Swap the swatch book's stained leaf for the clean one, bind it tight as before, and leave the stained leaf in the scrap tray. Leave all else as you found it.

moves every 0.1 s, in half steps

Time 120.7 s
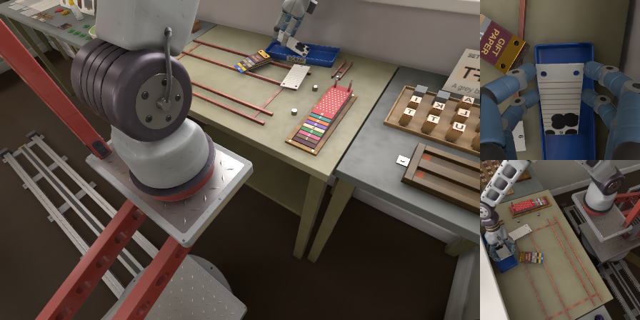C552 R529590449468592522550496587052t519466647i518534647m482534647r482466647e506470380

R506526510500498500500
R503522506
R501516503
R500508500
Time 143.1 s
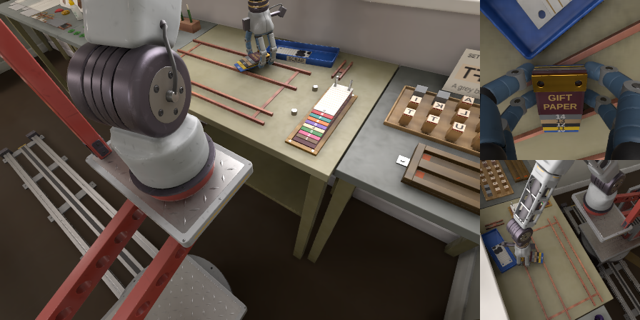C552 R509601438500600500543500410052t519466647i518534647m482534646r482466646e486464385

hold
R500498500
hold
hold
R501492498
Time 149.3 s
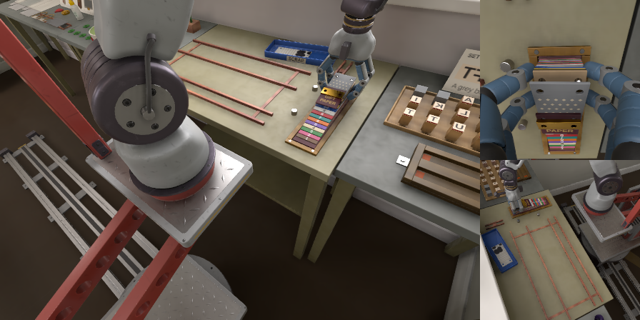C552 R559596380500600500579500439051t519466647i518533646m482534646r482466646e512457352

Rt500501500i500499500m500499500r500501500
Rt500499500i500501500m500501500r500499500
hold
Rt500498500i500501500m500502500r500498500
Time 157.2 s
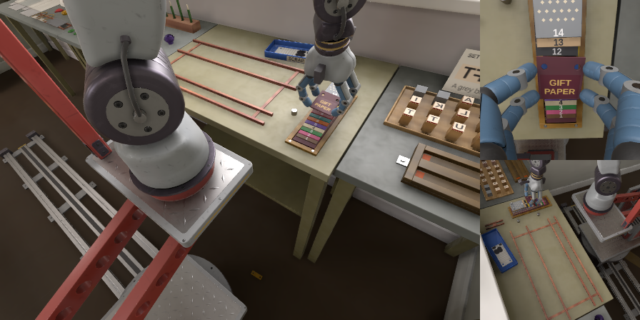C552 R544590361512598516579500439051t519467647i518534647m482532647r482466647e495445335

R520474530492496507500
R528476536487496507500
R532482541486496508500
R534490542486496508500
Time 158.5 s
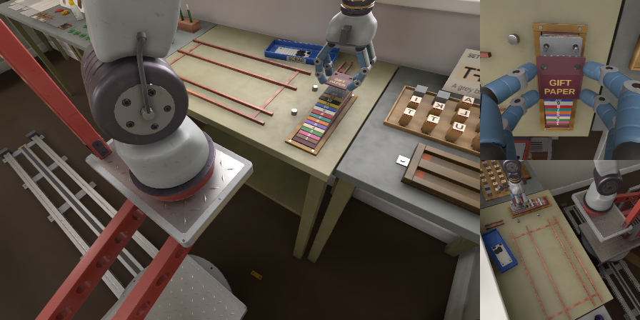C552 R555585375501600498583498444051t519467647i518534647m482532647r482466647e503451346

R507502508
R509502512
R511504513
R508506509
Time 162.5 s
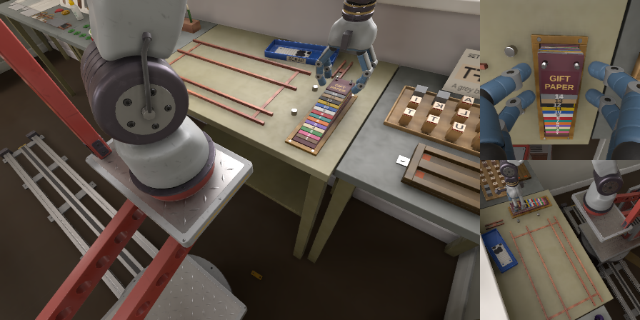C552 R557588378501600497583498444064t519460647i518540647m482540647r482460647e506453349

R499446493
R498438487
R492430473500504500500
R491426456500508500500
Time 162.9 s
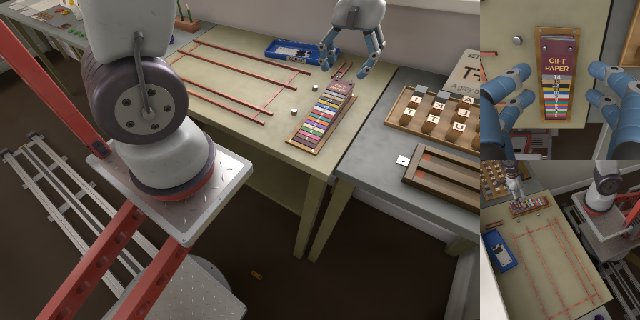C552 R557576375501600497582498443064t519460647i518540647m482540647r482460647e498448343

R486428435499522497500
R483434417498538495500
R479444403497554494500
R477454395498566492500
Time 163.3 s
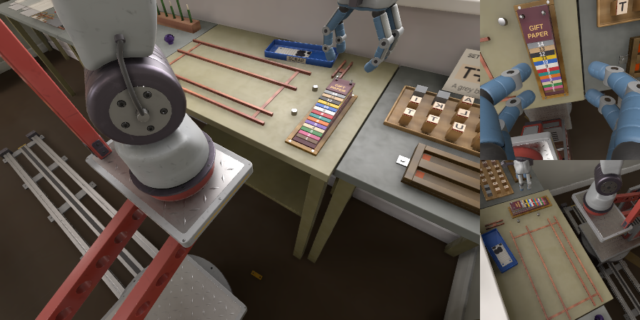C552 R553562359503600496565495425064t519460647i518540647m482540647r482460647e484441331

R474464391499572490500
R474470387499574490500
R474480387500574488500
R475484385500574488500
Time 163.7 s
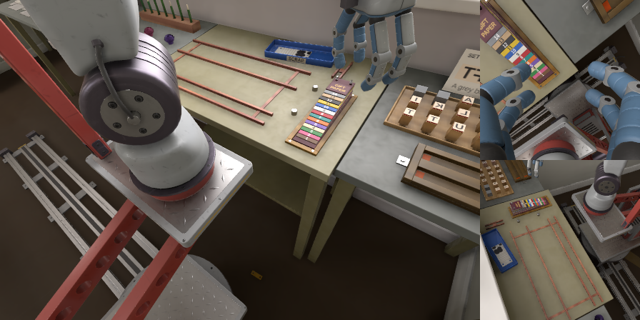C552 R548556336508599493518492402064t519460647i518540647m482540647r482460647e469438323

R474490384501574487500
R475496385502576488500
R474502387503574486500
R478508393503570486500
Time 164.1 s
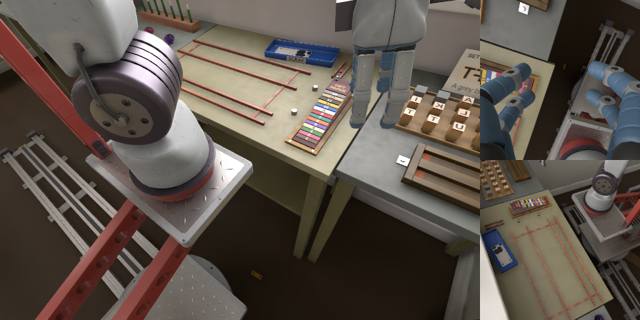C552 R543555312513599490465496407064t519460647i518540647m482540647r482460647e458438320

R481512416501554489500
R489514443501536494500
R494510469500518496500
hold
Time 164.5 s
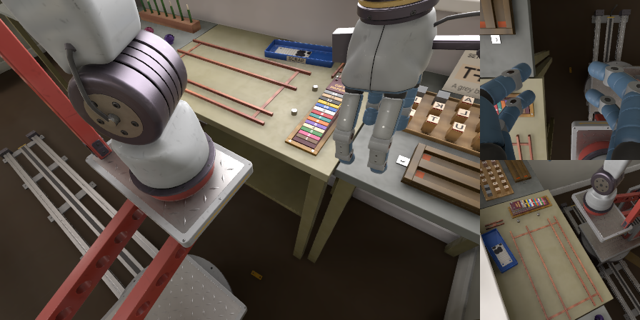C552 R540557300516598488440500420064t519460647i518540647m482540647r482460647e457438321

hold
hold
B500502500
B500508500
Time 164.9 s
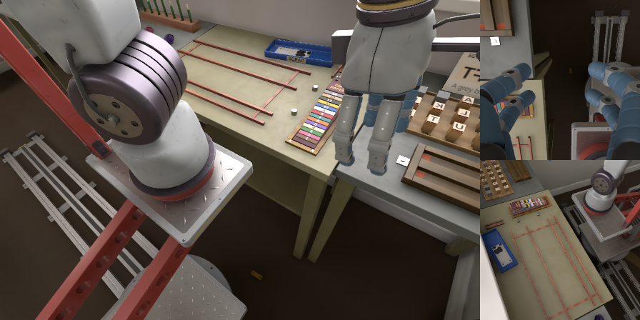C552 R540557299516598488439500421064t519460647i518540647m482540647r482460647e457438321

B500517500
B500527500
B500536500
B500544500
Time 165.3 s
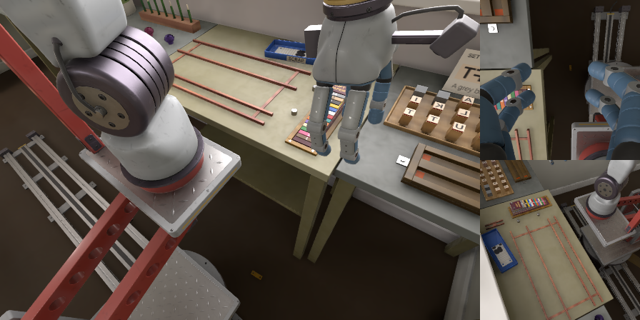C552 R534557304516598488439500421064t519460647i518540647m482540647r482460647e449438327

B500551500
B500558499
B500563499
B500568500
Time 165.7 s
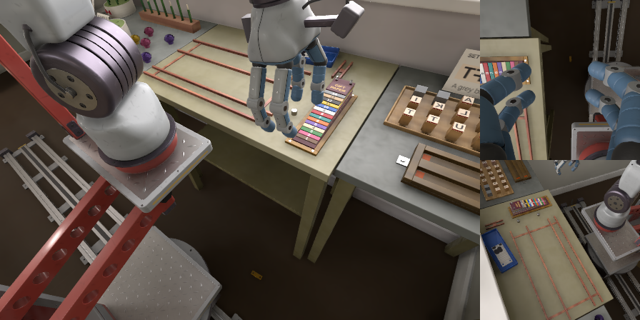C552 R514557319516598488439500421064t519460647i518540647m482540647r482460647e431438341

B500571500
B500573500
B500573500
B500572500
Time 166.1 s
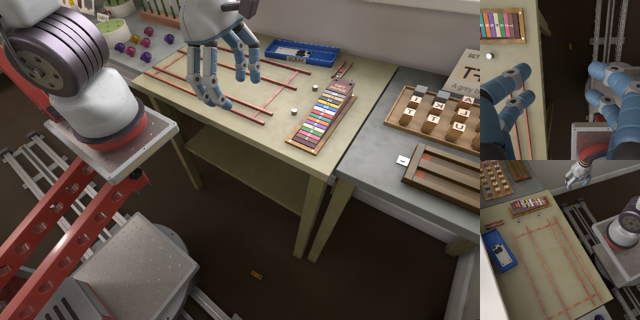C552 R490557337516598488439500421064t519460647i518540647m482540647r482460647e407438359

B501570499
B501567499
B500563500
B499558500
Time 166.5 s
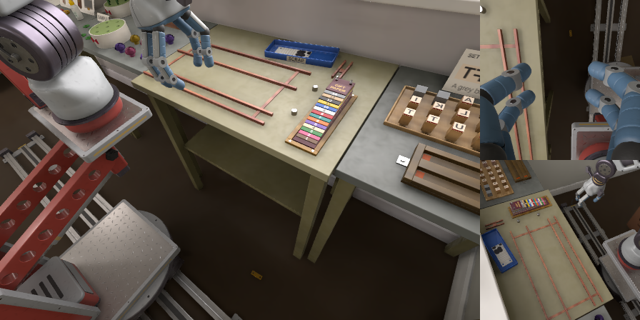C552 R467557355516598488439500421064t519460647i518540647m482540647r482460647e384438377

B500552500
B500544500
B500536500
B500528500
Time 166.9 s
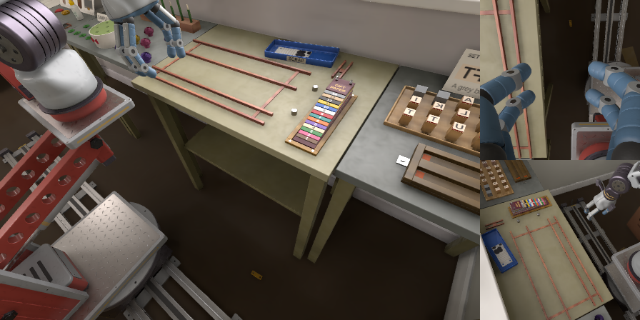C552 R452557366516598488439500421064t519460647i518540647m482540647r482460647e369438388

B500519500
B500509500
hold
hold
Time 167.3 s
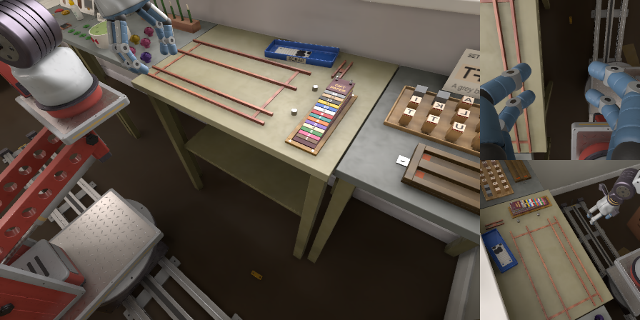C552 R448557369516598488439500421064t519460647i518540647m482540647r482460647e365438391

R506502490 B500500500
R516504475501498503500
R530508455503496504500
R542510434503494506500
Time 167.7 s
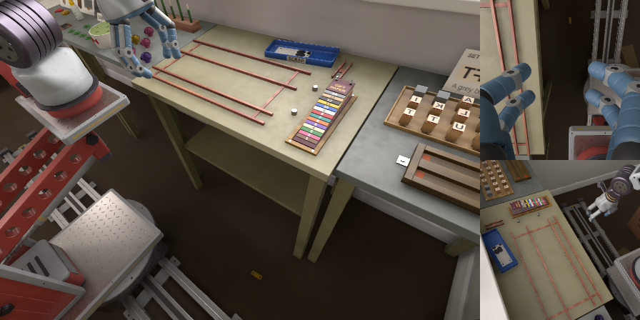C552 R451558364515598489440500420064t519460647i518540647m482540647r482460647e371438390

R552512415504492509500
R561516404504492509500
R565522401505492507500
R563530404505492507500
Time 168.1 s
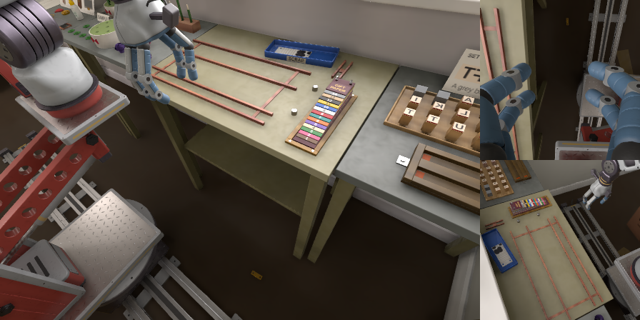C552 R463561346509599493445500417064t519460647i518540647m482540647r482460647e390441380

R560546410503494506500
R556562417503496506500
R554580425503498506500
R552594433503500506500
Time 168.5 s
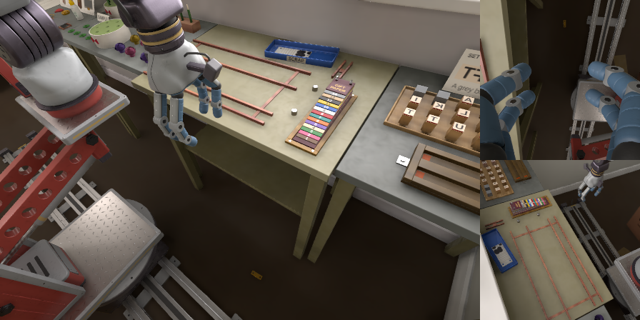C552 R474571330505600497448500415064t519460647i518540647m482540647r482460647e410450366

R547604441503500506500
R541608447503500504500
R533612457502500501500
R529618466500500500500
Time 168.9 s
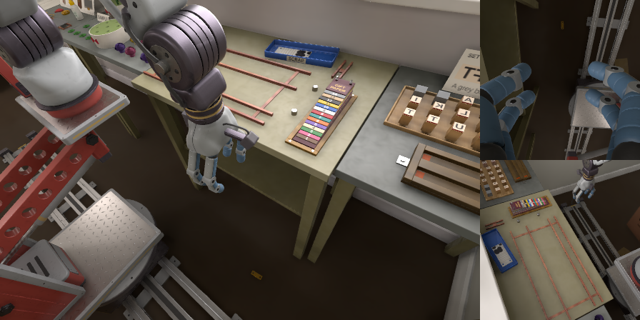C552 R484595317500600500448500415064t519460647i518540647m482540647r482460647e428466352

R523622476
R517626482
R511626488
R508628493
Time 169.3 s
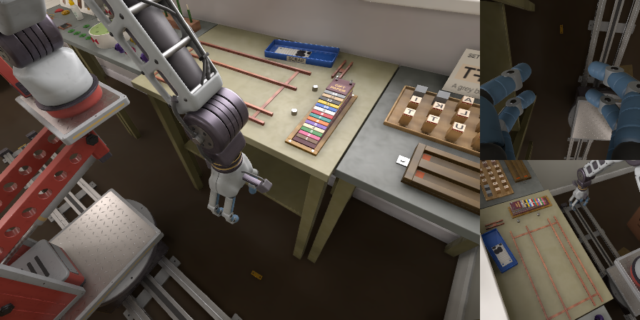C552 R488621313500600500448500415064t519460647i518540647m482540647r482460647e440484343

R505628496
R501630498
R500630500
R500628500
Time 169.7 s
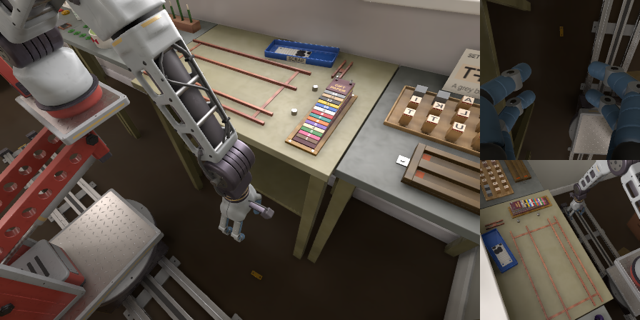C552 R489645312500600500448500415064t519460647i518540647m482540647r482460647e450504337

R500628500
R498628499
R499630502
R499626502
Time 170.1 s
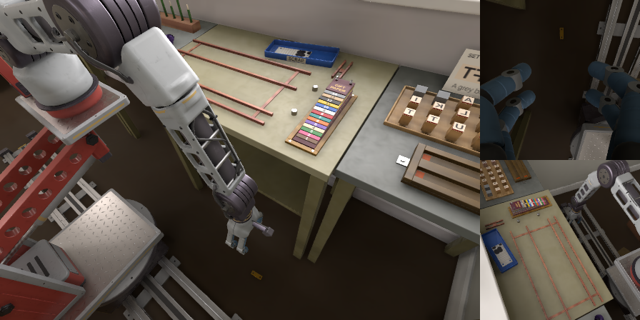C552 R489675312500600500448500415064t519460647i518540647m482540647r482460647e455528334

R499614502
R498596499
R500568500
R500544500
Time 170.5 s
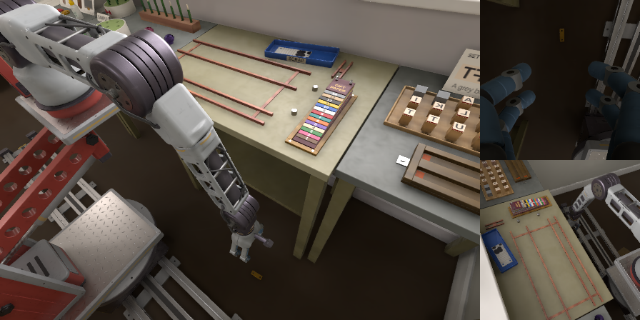C552 R488696312500600500448500415064t519460647i518540647m482540647r482460647e456547333

R500520500
R500508500500500500500
hold
hold
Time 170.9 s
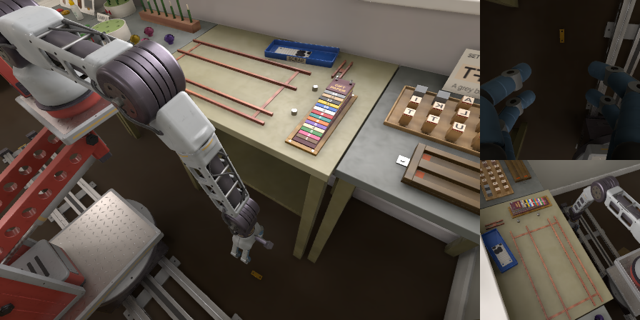C552 R489699312500600500448500415064t519460647i518540647m482540647r482460647e456550333

hold
R500502500
R500510500e500508500
R502520501e502520501
R501528503e503528502
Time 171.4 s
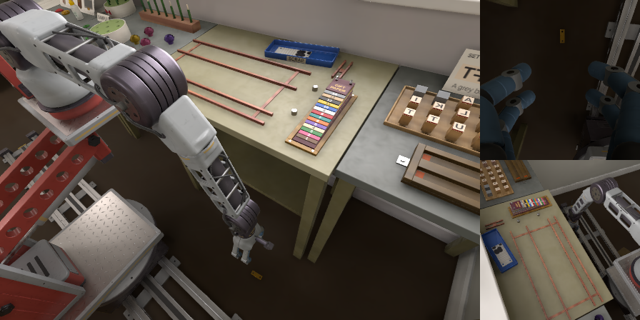C552 R489701313500600500448500415064t519460647i518540647m482540647r482460647e456552333

R500534500e502532501
R500542500e502540501
R500548500e502548501
R500556500e501556503
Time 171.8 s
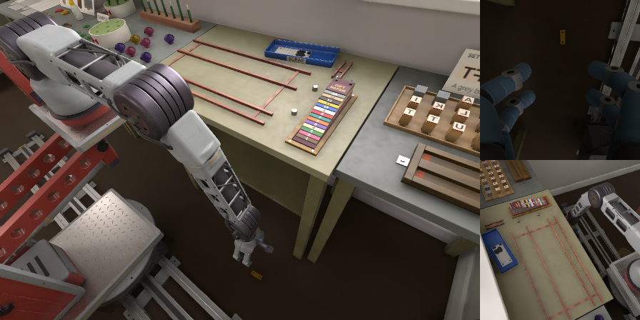C552 R489711313500600500448500415064t519460647i518540647m482540647r482460647e457561334

R500546500e502548501
R500542500e502542501
R500544500e502544501
R498550499e500550500
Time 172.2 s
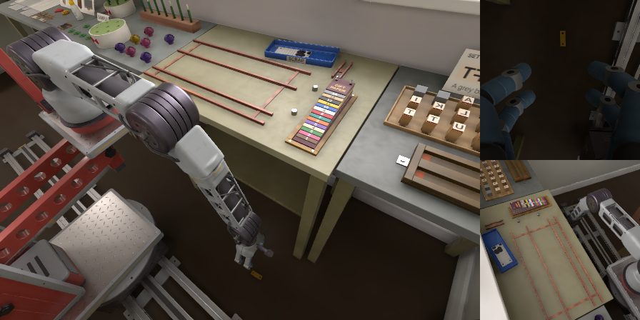C552 R489721312500600500448500415064t519460647i518540647m482540647r482460647e457571334

R500542500e500542500
R500536500e500536500
R500532500e501532498
R498540499e499540497
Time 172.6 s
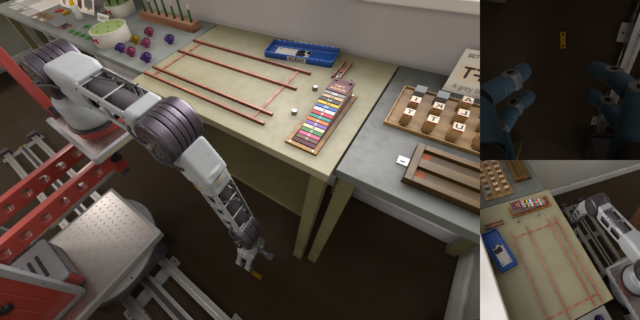C552 R489728312500600500448500415064t519460647i518540647m482540647r482460647e457579334

R498544499e500544500
R500538500e500538500
R500534500e500534500
R500534500e500534500
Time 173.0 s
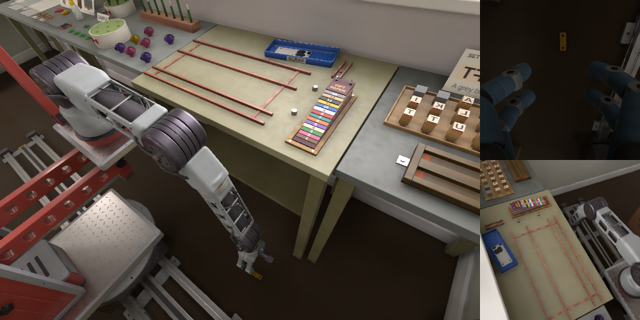C552 R489736312500600500448500415064t519460647i518540647m482540647r482460647e457587334

R498534499e499536497
R498536499e499536497
R498542499e499544497
R500546500e498546499
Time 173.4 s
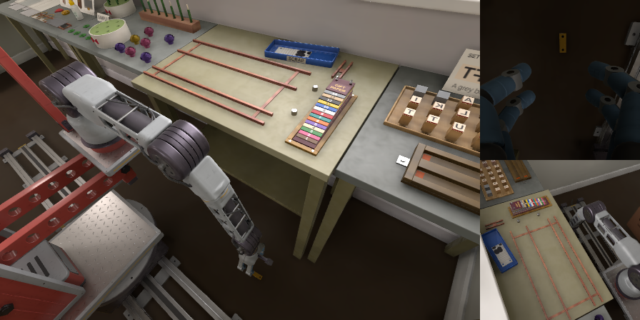C552 R488745312500600500448500415064t519460647i518540647m482540647r482460647e457595334

R501540498e500540500
R500538500e500536500
R500540500e499540497
R500548500e498548499
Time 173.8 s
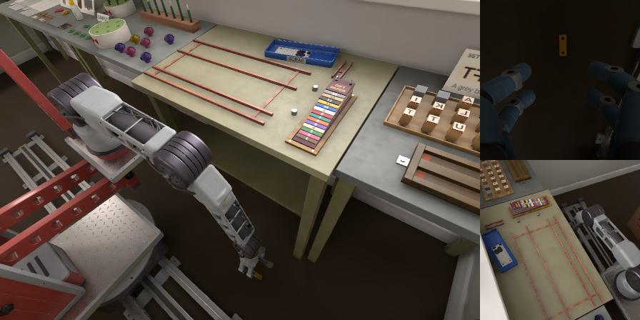C552 R488752312500600500448500415064t519460647i518540647m482540647r482460647e457604333

R501540498e497540496
R500540500e497540496
R500544500e497544496
R500550500e498550499
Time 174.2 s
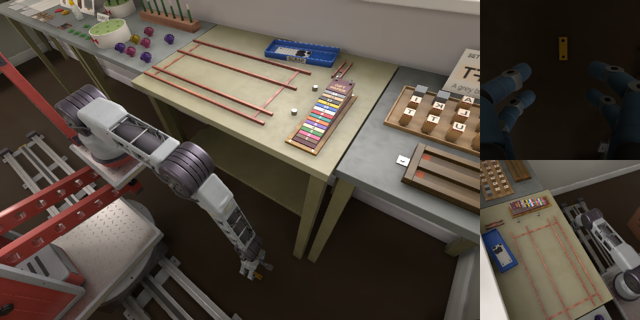C552 R488763312500600500448500415064t519460647i518540647m482540647r482460647e456613333

R500540500e497540498
R500538500e497538496
R498544499e497544496
R500546500e497546498
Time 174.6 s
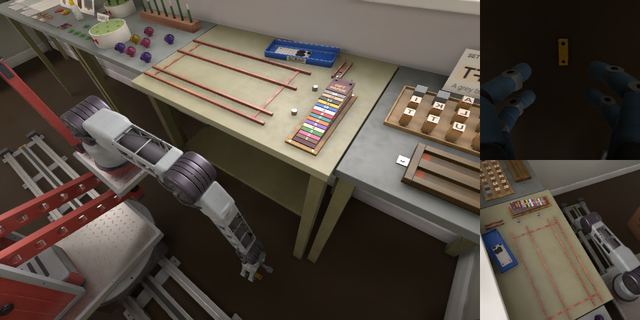C552 R488770312500600500448500415064t519460647i518540647m482540647r482460647e456622333

R502540501e497540498
R502532501e499534497
R499526502e499526497
R502516501
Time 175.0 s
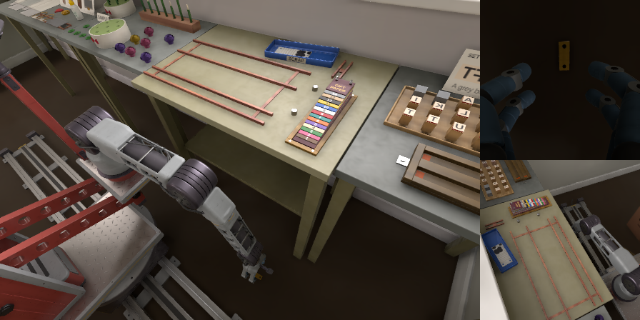C552 R488778312500600500448500415064t519460647i518540647m482540647r482460647e455629332

hold
hold
hold
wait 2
Rt500496501i500504501m500504501r500497501
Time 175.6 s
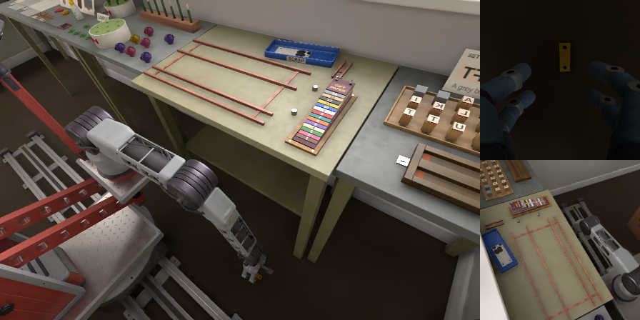C552 R489778312500600500448500415064t519460647i518540647m482540647r482460647e455630332

Rt500486502i500514502m500514502r500487502
Rt500475501i500525501m500525501r500475501
Rt500473499i500528499m500528499r500472499
Ri500520498m500520498r500480498
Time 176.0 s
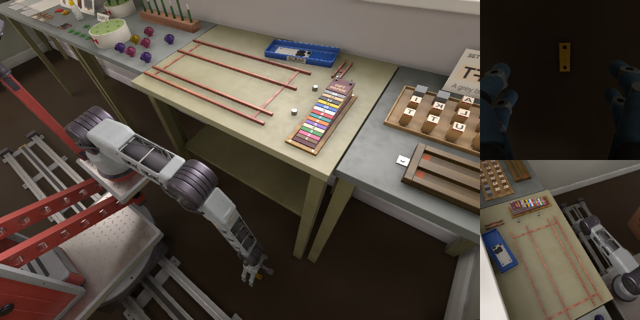C552 R489778312500600500448500415121t519431648i518568648m482568648r482432648e455630332

Rt500491498i500510498r500490498
hold
hold
R500508500t500503500i500499500m500499500r500500499
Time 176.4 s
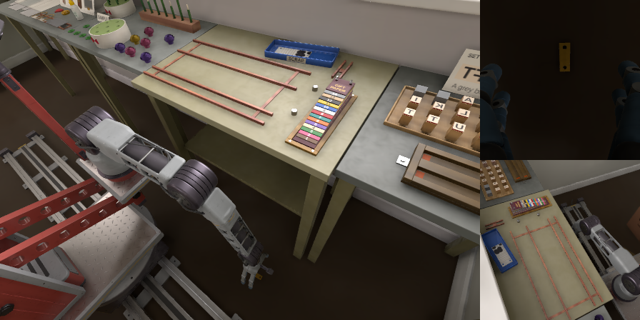C552 R489778312500600500448500415126t519426646i518574647m482574647r482427647e455630332

R500516500t500510500i500495500m500495500r500504500
R499526497t500512500i500492500m500492500r500507500
R500532496t500510500i500491500m500491500r500509500
R498538495t500507500i500491500m500490500r500510500
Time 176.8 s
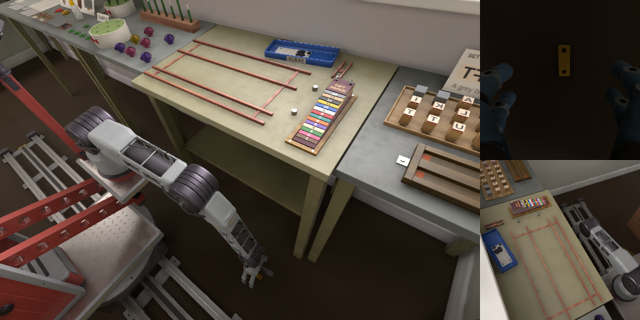C552 R489783312500600500448500415111t519439647i518565647m482566647r482434647e455635332

R498538495t500505500i500490500m500490500r500510500
R498538495t500504500i500490500m500490500r500511500
R500538496t500504500i500490500m500490500r500511500
R500536496t500505500i500490500m500490500r500511500
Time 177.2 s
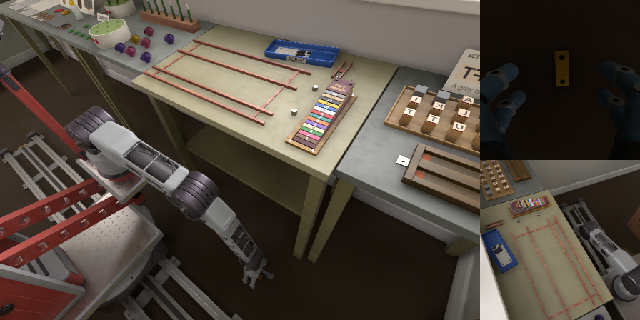C552 R489792310500600500448500415090t519446647i518552647m482551647r482449647e453644332

R500536496499500502500t500506500i500490498m500490498r500511497
R500528496t500507499i500490493m500490493r500511492
R501520498t500508499i500489489m500489489r500511488
R501510498t500508496i500490487m500490487r500510487
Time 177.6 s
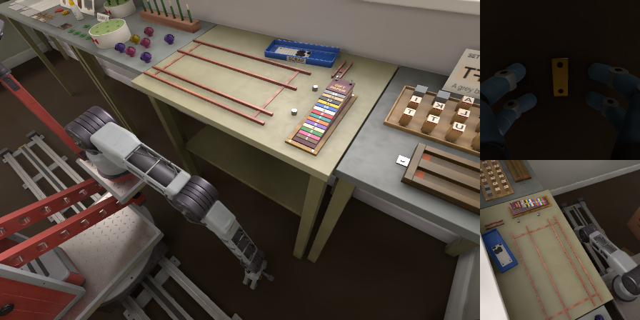C552 R489797310499600500448499415069t519454646i518539640m482538640r482463639e452651333

Rt500508492i500491490m500490490r500509491
Rt500509489i500491495m500491495r500509496
Rt500509488i500491498m500491498r500508499
Rt500509492i500497499m500494499
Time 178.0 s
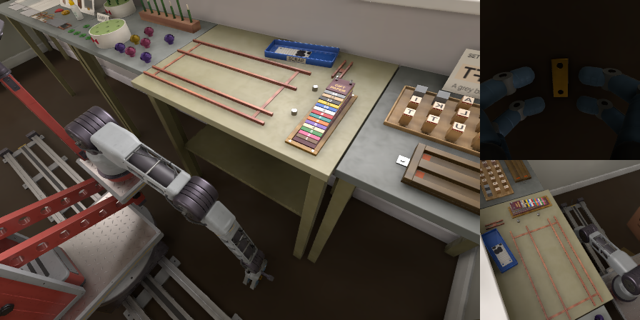C552 R489797310499600500448499415042t519468632i518526631m482525631r482475631e452651333

Rt500508497i500496500
Rt500507499
Rt500505500m500499500
Rt500500501i500499500
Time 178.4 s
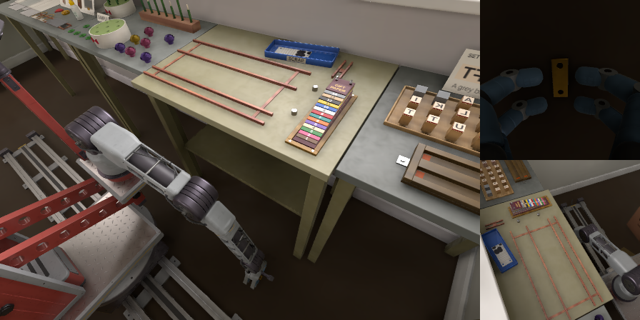C552 R489797310499600500448499415032t519476631i518523631m482523630r482477631e452651333

Rt500502500
hold
hold
R500504500
R500508500
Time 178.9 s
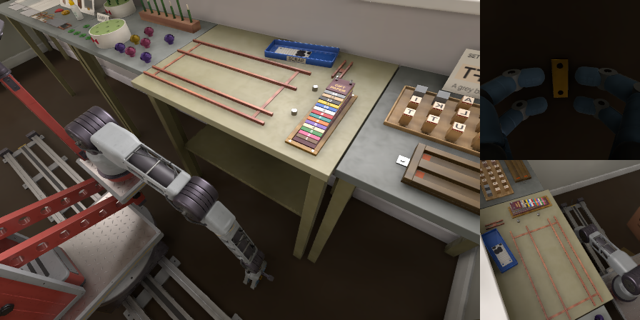C552 R489797310499600500448499415030t519477631i518523631m482523630r482477631e452652333

R501514498
R501518498
R501516498
R501512498
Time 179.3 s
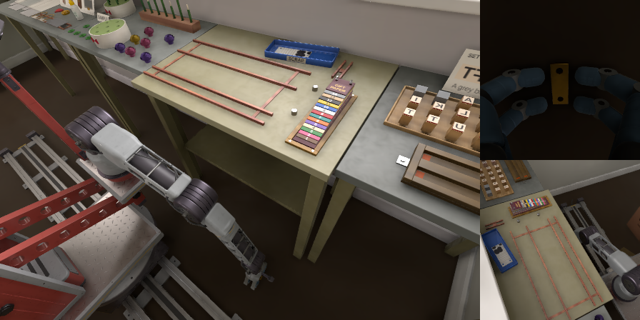C552 R489801309499600500448499415030t519477631i518523631m482523630r482477631e451656334

R500508500
R500506500
R502504501
hold
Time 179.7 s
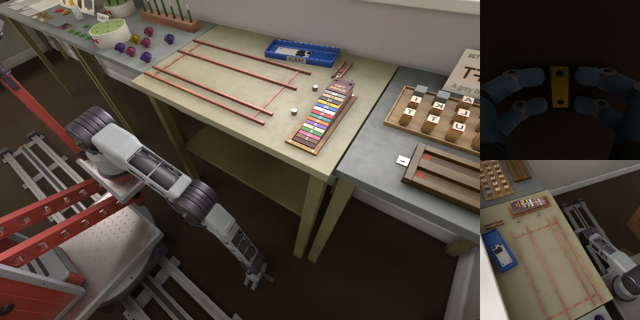C552 R489802309499600500448499415030t519477631i518523631m482523630r482477631e450657334

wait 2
Rt500502500i500497500m500498500r500502500
Rt500504500i500495500m500495500r500505500
Rt500504500i500495500r500505500
Rt500503500i500495500m500495500r500505500
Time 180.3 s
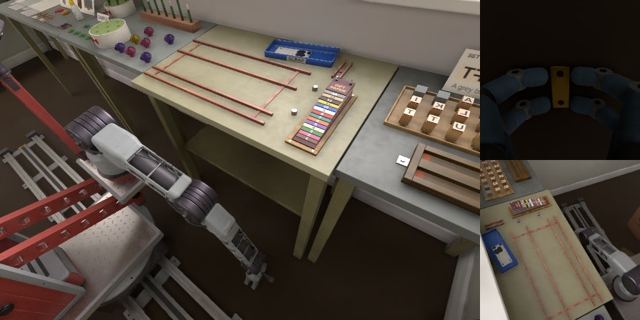C552 R489802309499600500448499415021t519481631i518518631m482519630r482482631e450657334

Rt500503500i500495500m500495500r500505500
Ri500495500m500495500r500505500
Rt500503500i500494500m500495500r500505500
Rt500504500i500499500m500501500r500500499
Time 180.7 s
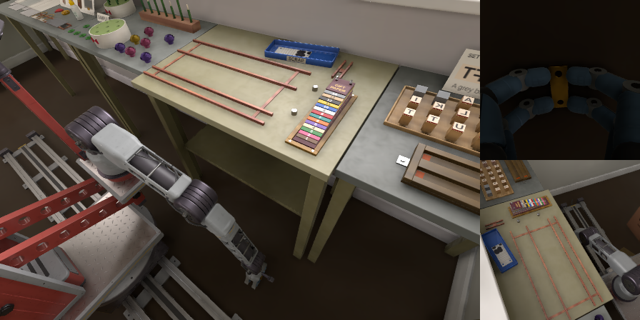C552 R489802309499600500448499415015t519483631i518514632m482515631r482485631e450657334

Rt500500499i500498498m500498498r500503498
Rt500502498i500494496m500494497r500506497
Rt500502498i500493496
hold
hold
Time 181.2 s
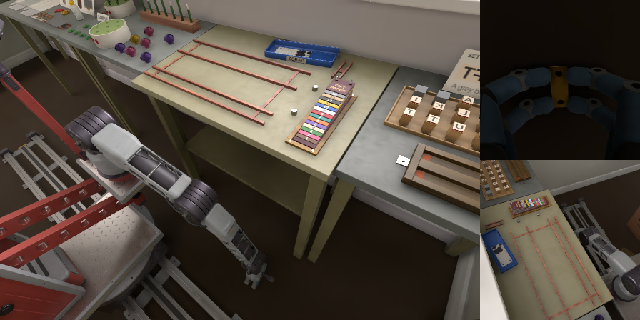C552 R489802309499600500448499415014t519484630i518514631m482515631r482485630e450657334

R500496500
R500492500
R500486500
R501484498
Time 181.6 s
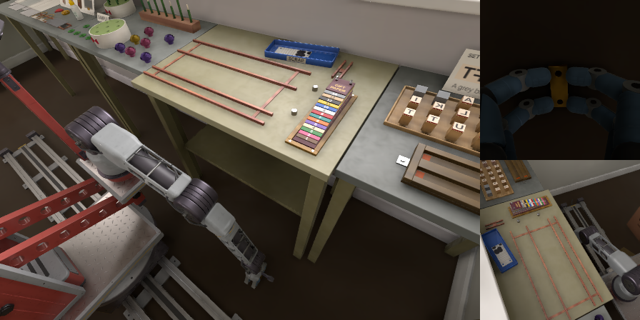C552 R489800309499600500448499415014t519484630i518514631m482515631r482485631e451655334

R501482498
R498484499
R500484500
R500488500
